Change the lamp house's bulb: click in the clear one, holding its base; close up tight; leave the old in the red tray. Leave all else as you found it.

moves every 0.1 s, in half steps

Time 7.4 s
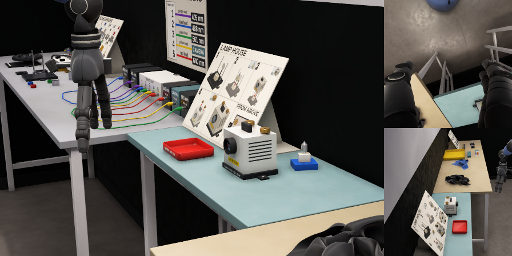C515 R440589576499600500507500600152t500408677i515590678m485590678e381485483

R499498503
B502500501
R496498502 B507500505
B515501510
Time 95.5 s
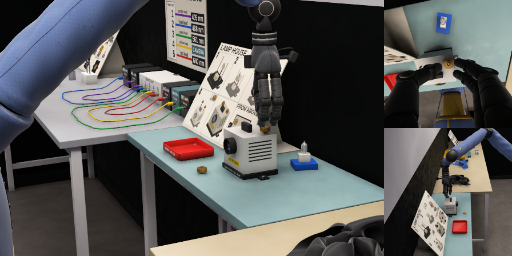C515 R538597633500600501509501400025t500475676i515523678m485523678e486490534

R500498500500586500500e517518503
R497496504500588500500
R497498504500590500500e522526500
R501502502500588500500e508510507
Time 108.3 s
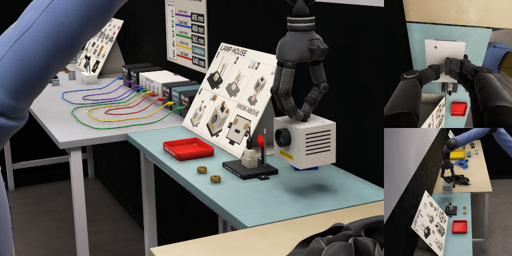C515 R553588596499600500408500462005t500485675i515513678m485513677e480484510

R495586503
R496570502
R496548502e522524496
R496532500
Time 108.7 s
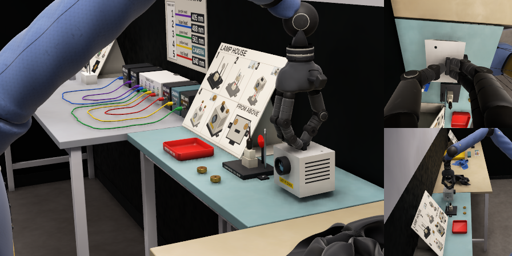C515 R553603596500600500407500462005t500485675i515513678m485513677e487491508

R496520502
R498514501e521526492
R498506501
hold
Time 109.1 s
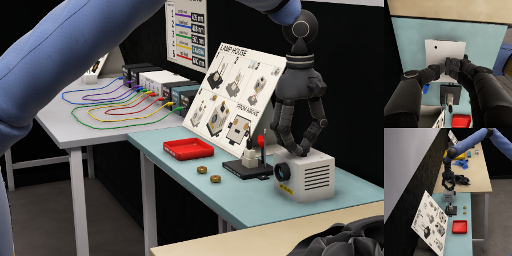C515 R553606596500600500407500462005t500485675i515513678m485513677e489494506

hold
R496498502t500519491i500484493m500485493
Rt500507497i500494498m500494498
Rt500499500i500501500m500501500
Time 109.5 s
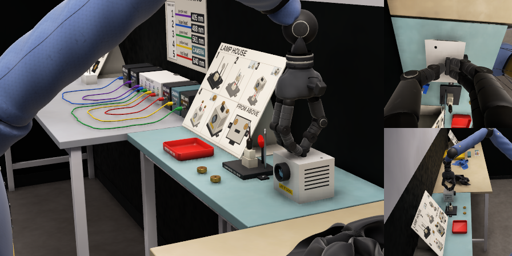C515 R553606596500600500407500462006t500484676i515513678m485513677e489494506

Rt500498500i500502500m500502500
Rt500498500i500503500m500503500
Rt500497500i500504500m500504500
Rt500488500i500513500m500512500
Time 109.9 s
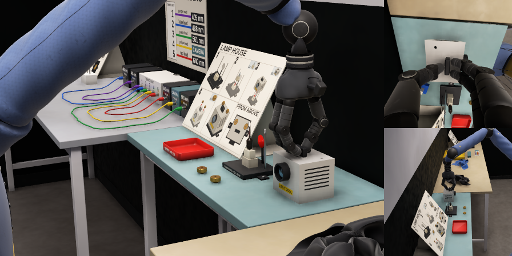C515 R553606596500600500407500462014t500480676i515517678m485517678e489494506

Rt500487500m500512500
Rt500492500
Ri500504500
hold
Ri500501500
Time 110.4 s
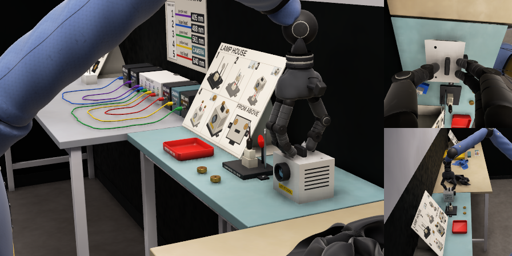C515 R553606596500600500407500462036t500469676i515528678m485528678e489494506

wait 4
R498496501
R498486501
R496472502
R493454508500506500500
R487444515499514498500
